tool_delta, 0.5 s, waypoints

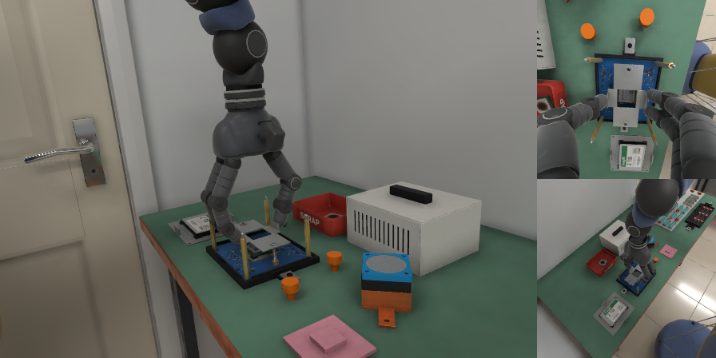R -36 215 561, 0 100 0, -87 0 -49, 62, tips 0 -42 176, 15 42 178, -15 42 178. Camera 277, -2 25 97, 100 8 0

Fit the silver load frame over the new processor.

R500499507500500500485t500515497i500487498m500488498
